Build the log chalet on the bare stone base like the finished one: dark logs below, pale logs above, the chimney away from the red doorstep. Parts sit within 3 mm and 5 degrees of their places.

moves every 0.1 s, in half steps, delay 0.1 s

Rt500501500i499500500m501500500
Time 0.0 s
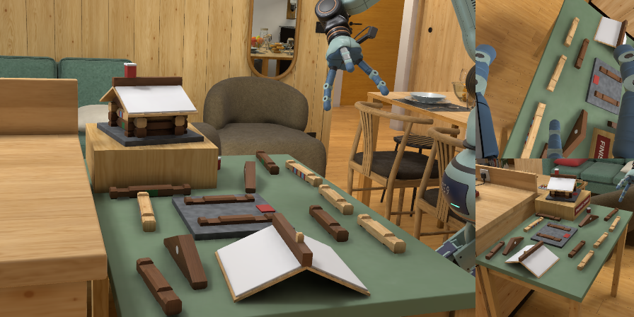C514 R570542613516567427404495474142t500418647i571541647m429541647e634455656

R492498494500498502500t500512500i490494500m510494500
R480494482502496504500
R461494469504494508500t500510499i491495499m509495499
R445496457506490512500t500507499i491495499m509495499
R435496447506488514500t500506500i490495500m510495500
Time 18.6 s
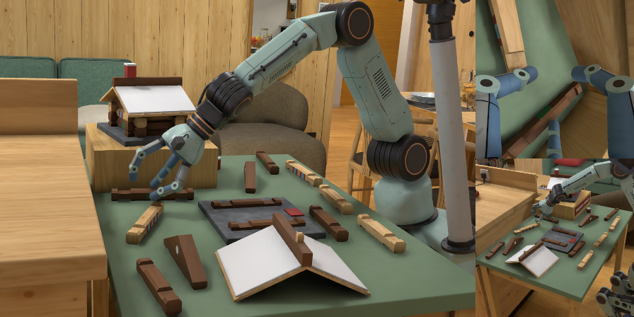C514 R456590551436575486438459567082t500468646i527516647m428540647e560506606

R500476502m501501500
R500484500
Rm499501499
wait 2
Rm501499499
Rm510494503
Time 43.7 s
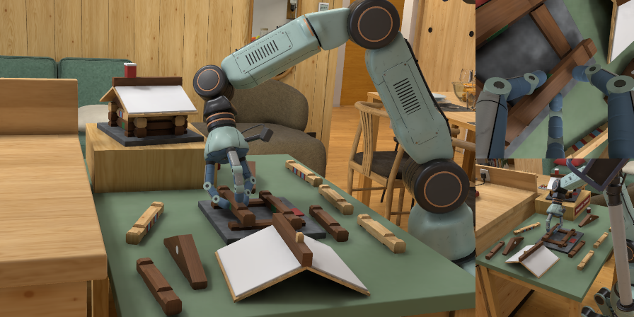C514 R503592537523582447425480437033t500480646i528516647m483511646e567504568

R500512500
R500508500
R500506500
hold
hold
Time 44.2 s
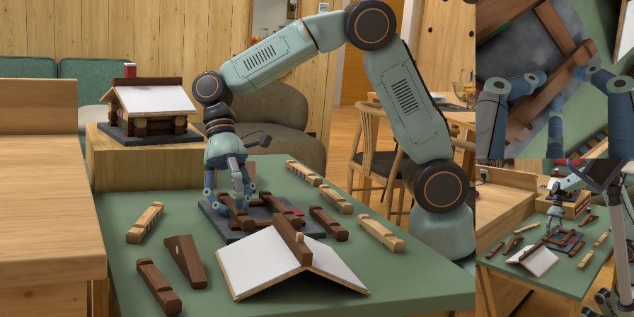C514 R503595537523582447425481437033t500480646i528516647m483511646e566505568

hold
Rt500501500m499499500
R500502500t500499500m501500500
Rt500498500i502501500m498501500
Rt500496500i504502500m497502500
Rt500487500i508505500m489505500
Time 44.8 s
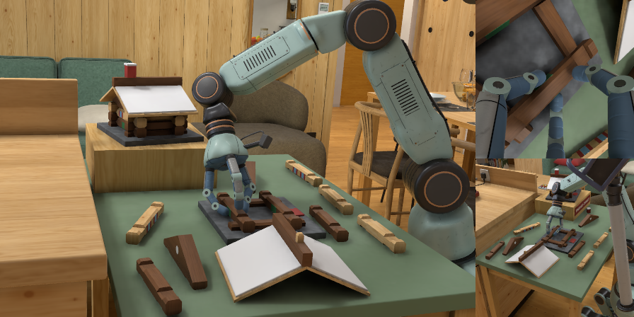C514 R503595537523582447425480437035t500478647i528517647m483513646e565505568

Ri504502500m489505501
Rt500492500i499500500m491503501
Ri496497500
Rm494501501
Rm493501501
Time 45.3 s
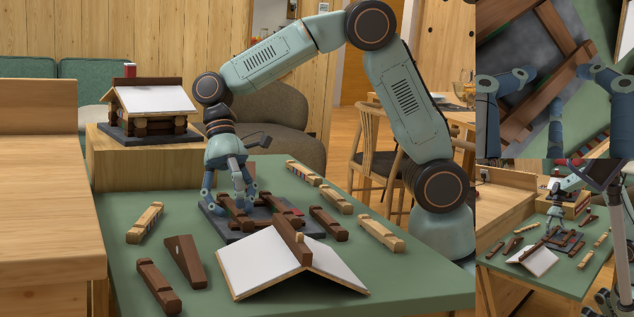C514 R503595537523582447425480437051t500466647i532519647m475516646e565505568

Rm492501501
Rm492502501
R500492500m492502502
R500474500m491502502
R496458488502502500500m495501501
R487452466506504502500m502499500
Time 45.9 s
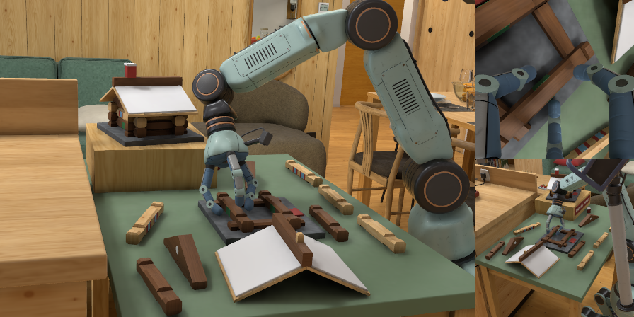C514 R503593537523582447425480437055t500466647i530517647m467518647e567504568

R477458442512506506500m504499499
R470470421516510508500m504499499
R468480409518512508500
R466488405518512510500
R464492403518512512500m501500500
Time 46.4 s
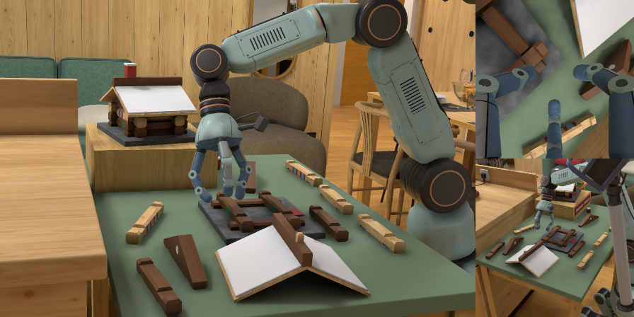C514 R496583521516589457422485440053t500466647i530517647m470517647e568503563

R464492405516514512500
R464496405516514510500
R464498405516514510500
R464500405516512512500
R464502403516512514500
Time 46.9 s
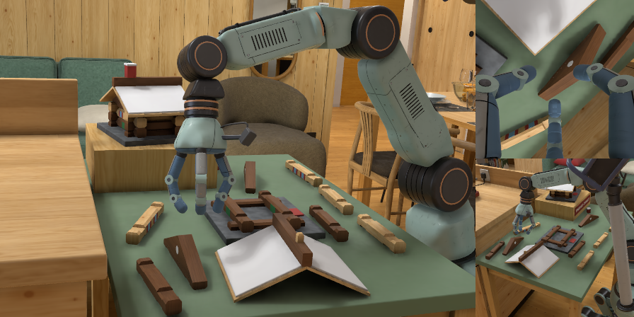C514 R486582495503596471416487447052t500466647i530517647m470517646e561509552

R466506407514514514500
R468508409514514512500
R470510419512512512500
R473512427510510512500
R477514440508508510500
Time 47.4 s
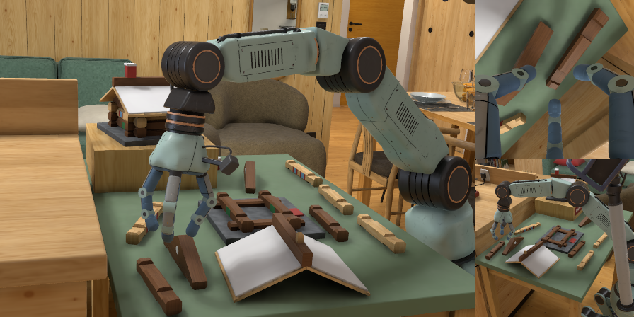C514 R477583471490599486412485456052t500466647i530517647m470517646e552525533

R483520452508506508500
R489518470
R496510486
hold
hold
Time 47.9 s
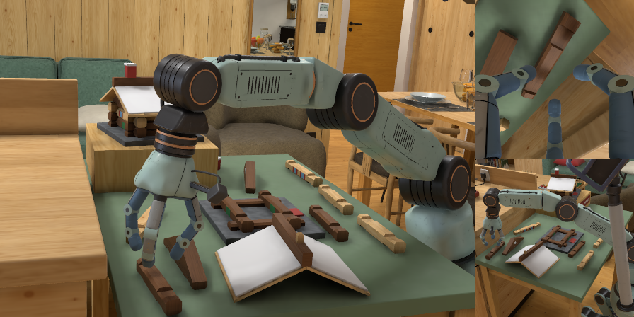C514 R473587460484598492411483459052t500466647i530517647m470517646e548538521

R498520504
R496540506500502498500
R498544504
R500538500
R502528500
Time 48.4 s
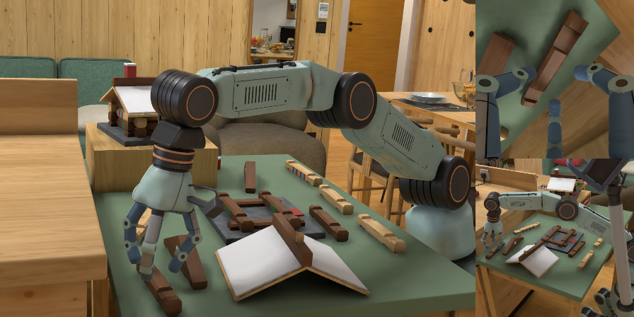C514 R472594461485599493410483459052t500466647i530517647m470517646e548538522

R500522500
R500514500
R500510500
R500504500
hold
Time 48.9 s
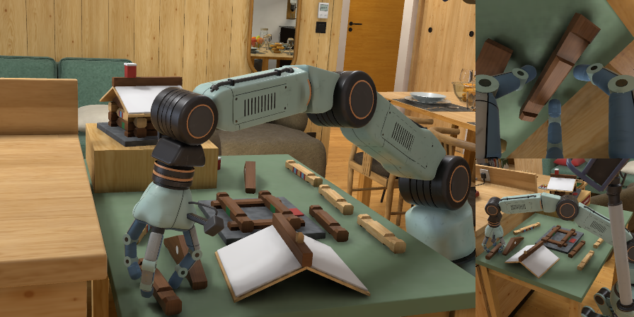C514 R472599461485599492410483460052t500466647i530517647m470517646e548537523

hold
Rt500505500i495498500m504498500
hold
Rt500505500i495497500m504498500
Rt500505500i495497500m504498500
Rt500505500i495497500m504498500
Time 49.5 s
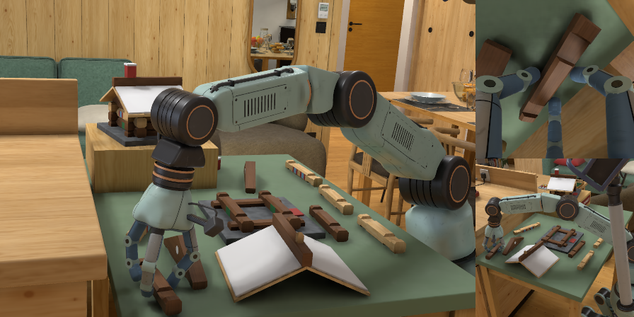C514 R472600461485599492410483459042t500471647i525514647m474515646e548537523

Rt500505500i495497500m504497500
Rt500505500i495497500m504497500
Rt500500499i500500499m504497500
Rt500500499m505497500
hold
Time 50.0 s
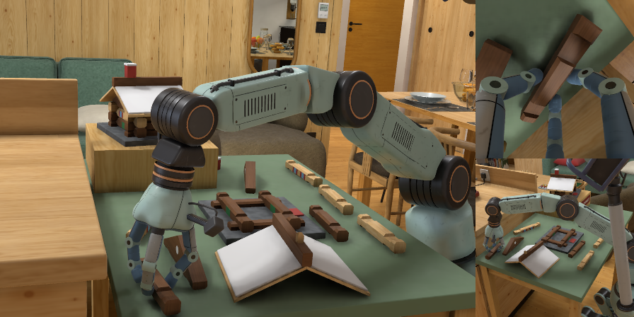C514 R472600461485599492410483459034t500474647i521513647m479513647e548537523

Rm505497500
Rt500503499i497497499m503497498
Rt500507497i493495497m506495496
Rt500510496i489493495m509493494
Ri492494497m507494496
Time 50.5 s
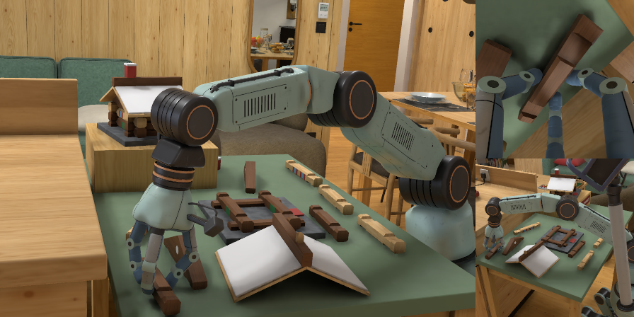C514 R472600461485599492410483459028t500475646i518511645m484511646e548537523

Rt500510497i496495498
Ri499496500m503493498
Ri499495499m502493498
hold
R500490500i499494499m502492498
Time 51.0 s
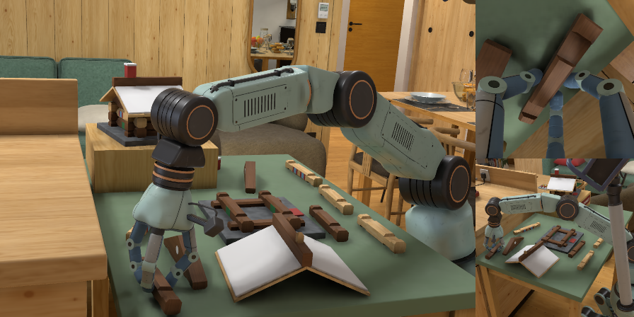C514 R472600461485599492410483459024t500475647i515511645m486510645e548537523

R500472500
R504450508502496500500
R508434524504488500500i500494498m501492498
R517432546504480500500
R527440569506470498500
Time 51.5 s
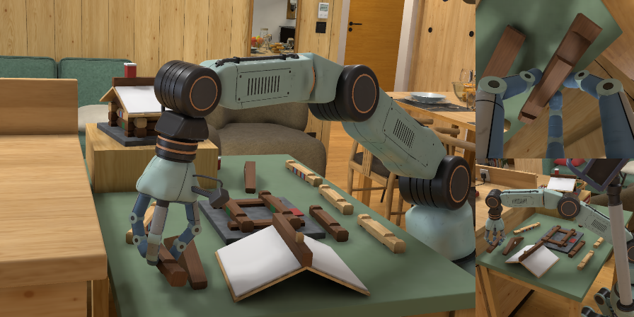C514 R474588465485599493413484454024t500475647i515510644m486510645e549535524

R534456587508462498500t500510496i501494499m500492498
R534472595508460498500
R538482599508456496500
R538490601508456496500
R538498599508456496500
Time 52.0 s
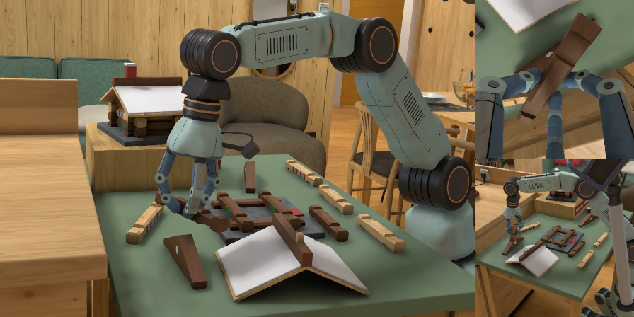C514 R483579489489599495435489424025t500474647i515509644m486509645e559514542

R538502601508456496500i502494500m500493499
R536506597508456496500
R538508599508456496500
R538510599506456496500t500510496i494497497m506496496
R538512599506456496500
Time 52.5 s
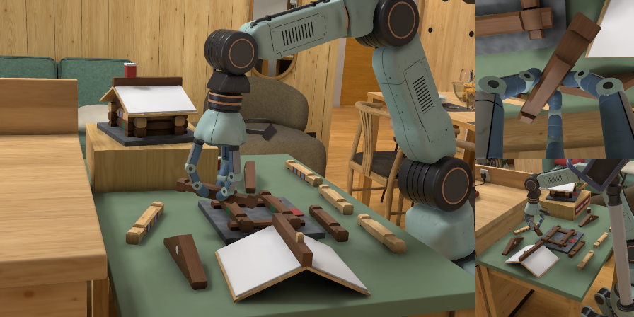C514 R494580516494600497472495404025t500474647i516509645m486509645e572502557

R538514599506456496500
R536516597506456496500i497495498m503494498
R536518597506456494500
R534518591506458494500
R530518581504464496500
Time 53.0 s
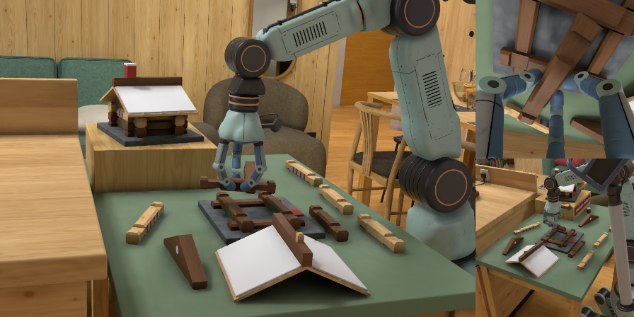C514 R504585543498600499513499401022t500475646i513510644m488510644e584497566

R523514564502472496500i499494499m502493498
R515510540502482498500
R506504518
R500500504502498500500
hold
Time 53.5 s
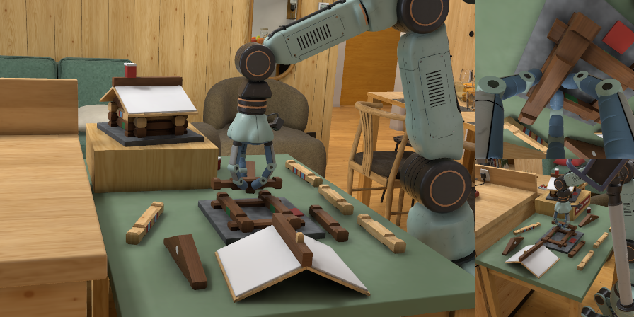C514 R509588555500600500531500405022t500474646i513510644m488510644e589495568

R500500498i499494498m501493498
R502504498504502500500
R502514496508504500500
R502522496508504498500
R502520498
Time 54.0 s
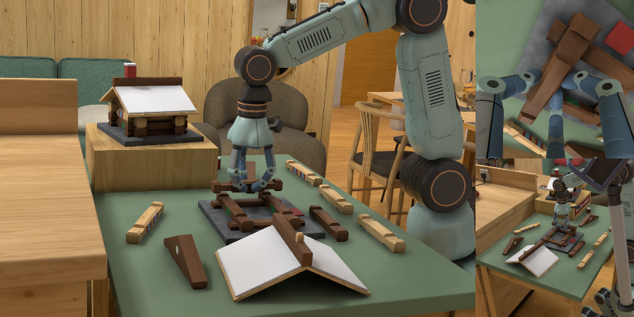C514 R509590555501600504529504404022t500474647i513509644m488509644e588495567

R500518500i500494499m500493499
R500514500
R500510500
R500506500i497497498m504496497
hold
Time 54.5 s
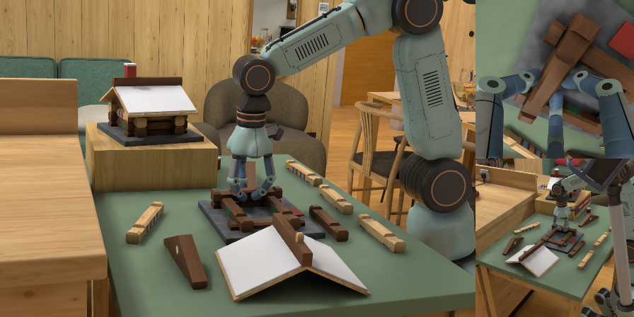C514 R509594555501600505529505404022t500474647i513509644m488509644e586496567

hold
hold
Ri498496499m502494499
Rt500507498i499497499m501496499
Rt500502499i500499499m501499499
R500502500t500499500i501500500m499500500
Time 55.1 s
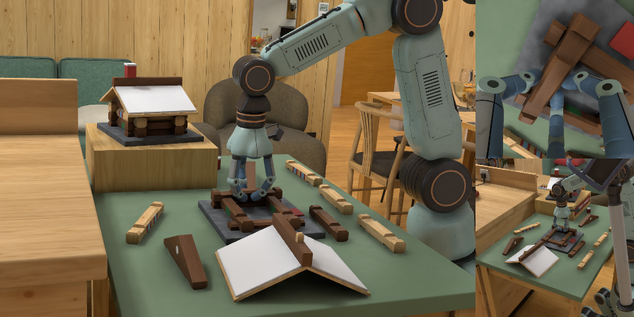C514 R509594555501600505529505404022t500474646i513510644m489510644e586496567

Rt500497500i503502500m497502500
Rt500495500i504502500m495502500
Rt500490500i514506502m484507502
Rt500494500
Rt500498500i511504502m488504502
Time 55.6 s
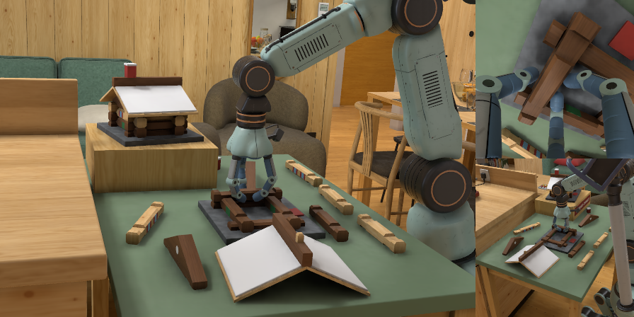C514 R509594555501600505529505404034t500468647i518513644m483513644e586496567

hold
Ri503501501m496500501
R500496500m495501502
R500482500m494501502
R502466500500502500500
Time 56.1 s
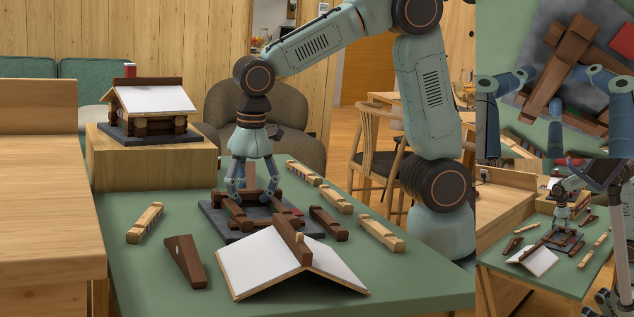C514 R509594555501600505529505404050t500466647i529517646m473516646e586496567

R518462494496510500500
R538466487488520500500m500500499
R560476481480532498500m502500499
R576486476476542496500
R584490474474546493500
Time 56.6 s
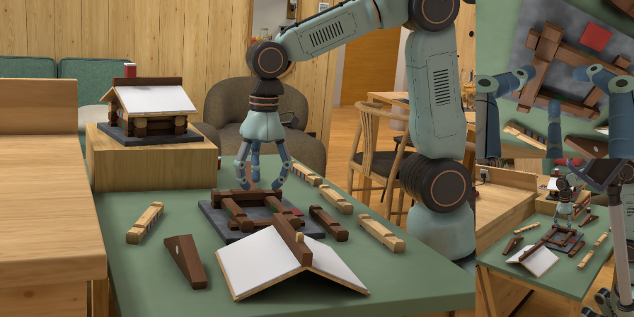C514 R517585552501600496514496401053t500466647i529517646m470517647e597493569

R585492472472546491500
R585496472472546489500
R587498472472546485500
R589498472472546481500
R587498472474544481500
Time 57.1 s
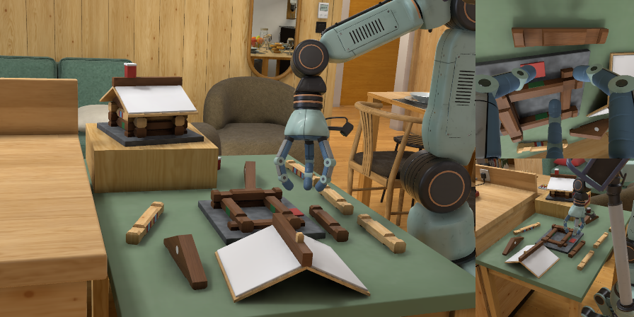C514 R540584544502595470470472409052t500466647i529517646m470517646e619492571

R585500472474542479500
R582500474474540477500
R568500477478532478500
R550502483484522484500
R528502491490514490500
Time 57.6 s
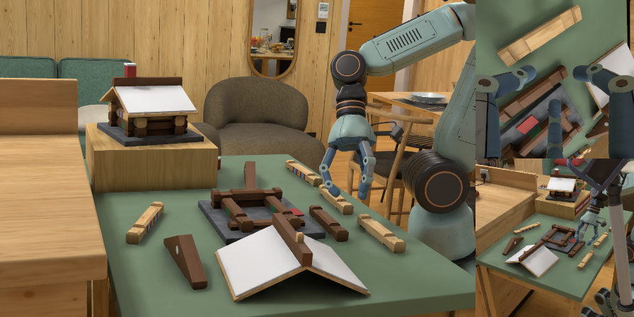C514 R562583536503585448434463435052t500466647i529517646m470517646e640496568

R510500496
hold
hold
hold
hold
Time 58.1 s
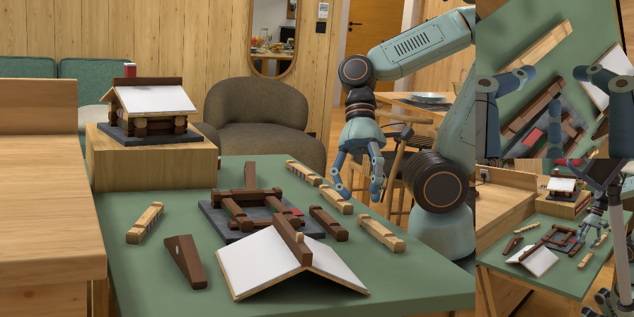C514 R566583534504583444428463441052t500466647i529517646m470517646e644498566

R500500502
hold
R502500502
hold
R500500500
hold
Rt500502500i499499500m494503501
hold
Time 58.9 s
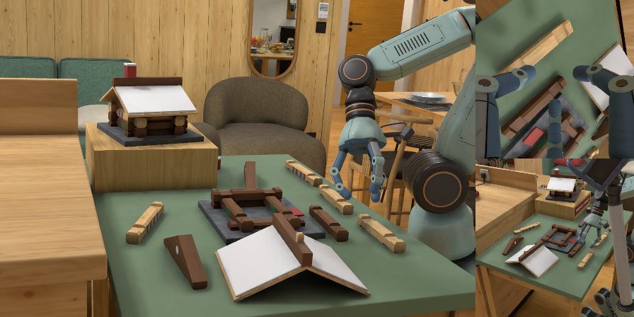C514 R566583535504583444428463441052t500466647i529517646m470517646e644498566

Rm494503501
Rm494503501
Rm494504501
Rm494504501
Rm494504500
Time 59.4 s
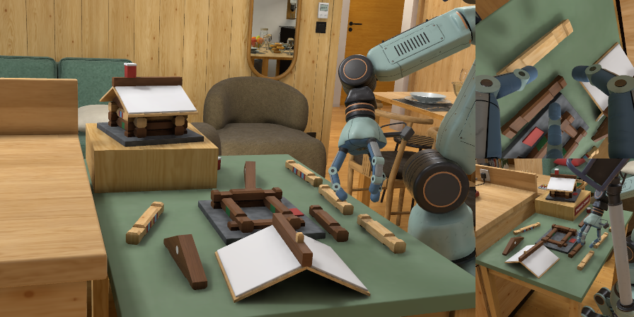C514 R566583535504583444428463441057t500468647i528516646m462522648e644498566

Rm494503500
Rm494503500
Rm494503500
Rm494504500
Rm494504500
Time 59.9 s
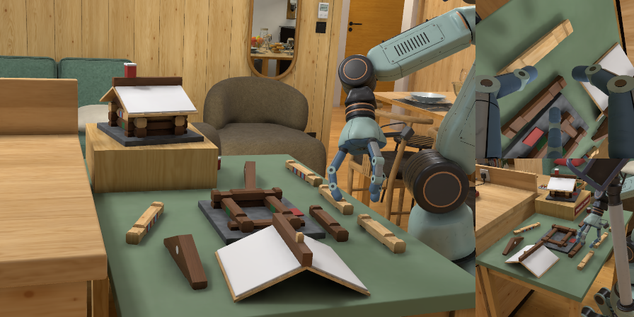C514 R566583535504583444428463441063t500468647i528516646m453527649e644498566

Rm494503499
R500506500m495503500
R498514500500498498500m496502500
R498520500
R498520500m497502500
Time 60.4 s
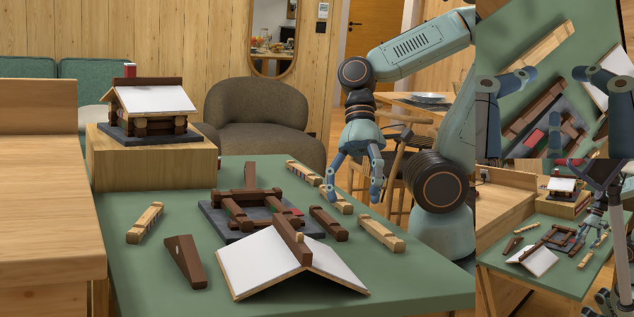C514 R566585535505582444429463440069t500468647i528516646m445532648e642497566

R498518500
R498514500500498500500m497502500
R498510500m497501500
Rm497501500
Rm497501500
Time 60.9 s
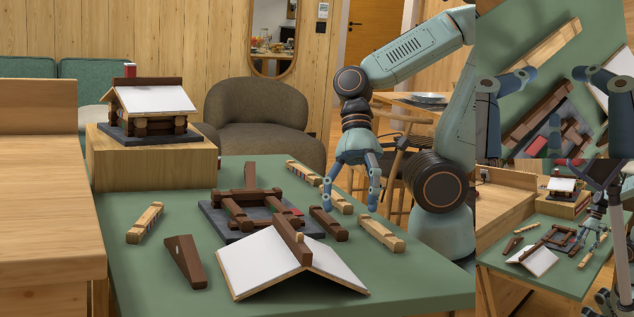C514 R565589535506582444429464440072t500468647i528516646m441534648e638496566

Rm498502500
Rm498502500
R494498500502500494500m498502500
R482492500506502482500m497501500
R472488501507502474500m497501500
R470488501507502472500m497501499
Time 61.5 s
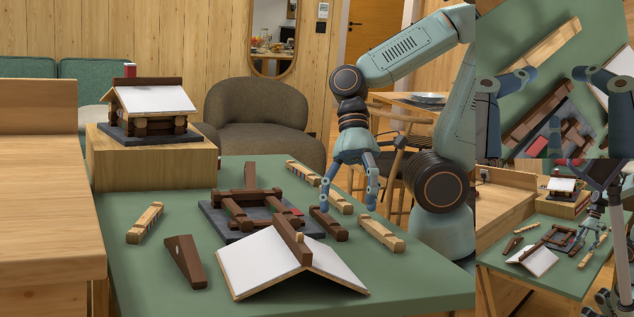C514 R564588535510583445427469439076t500468647i528516646m437537648e634495567

R478490500506502478500m497502499
R488496498m497502499
R498500500500500498500
R500500500m498501500
Rm498501500
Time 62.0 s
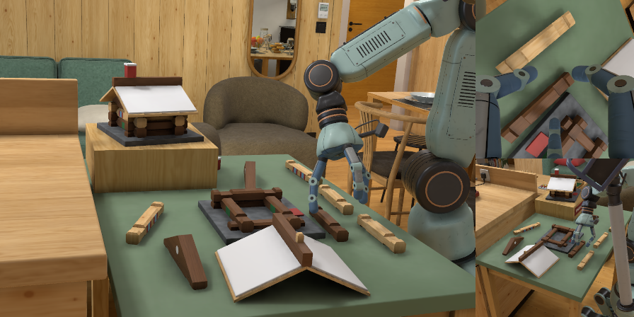C514 R560586535523583448422483439079t500468647i528516646m432539647e622493569

R506500498
R516500496498498496500m498501499
R518504496
R508514498500500498500
R502518498
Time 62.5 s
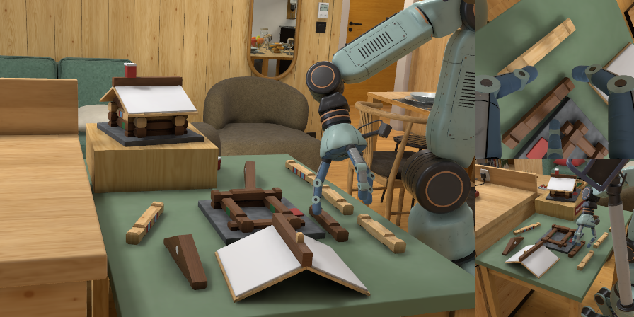C514 R562587534524582448423484439081t500468647i528516646m430540647e622493569

R500514500
R504508502
R512504504
R518500504
R520500504
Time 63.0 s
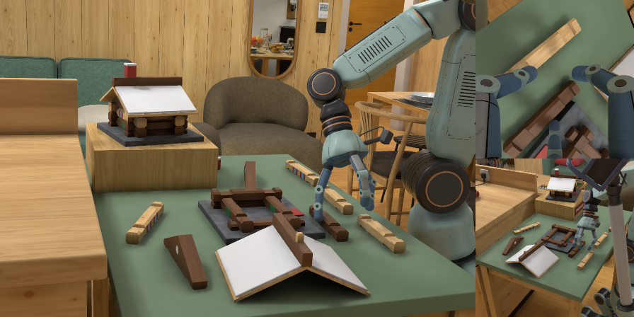C514 R563590534524582448422484439082t500468647i528516646m429541646e622493569

R520500506
R518500506
R514500504
R508500502
R500496500
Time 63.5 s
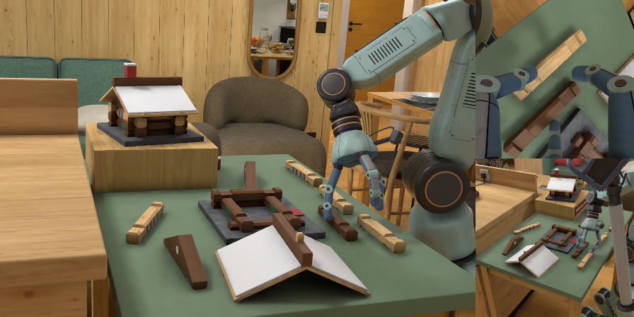C514 R568590536524582448422484439082t500468647i528516646m429541646e627493568

R496492498
R496482498
R498472500
R498474500
R498488500
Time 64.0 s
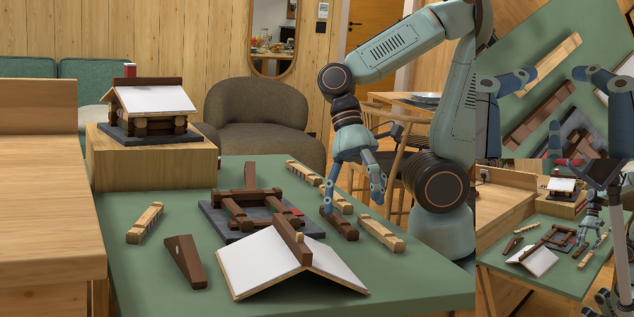C514 R568586536524582448422484439082t500468647i528516646m429541646e629494568

R500496500
hold
hold
R488502502498500504500t500501500i499499501m511494501
R474504507498500508500
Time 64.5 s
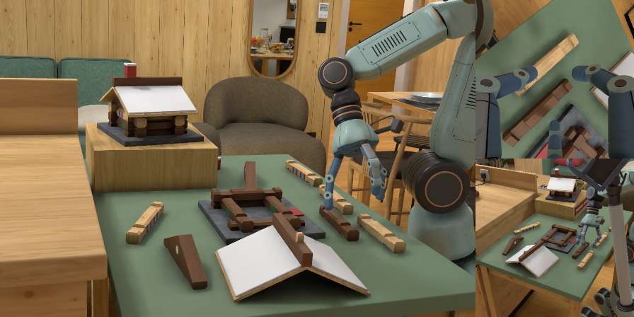C514 R568584536524582448423484439082t500468647i528516646m429541646e630494568

R462506511498502512500t500501500i499500500m510494500
R456508511496502514500m508495499
R458508511496500514500m509495500
R466506509498500512500m509495500
R480502506m510494500
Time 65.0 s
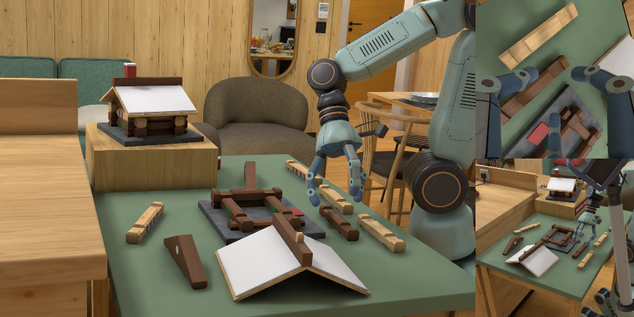C514 R557586538515582445425473440067t500469647i527516647m446531647e624493565

R494500502m509495500
Rm510495500
Rm510494500
Rm510494500
Rm510494500
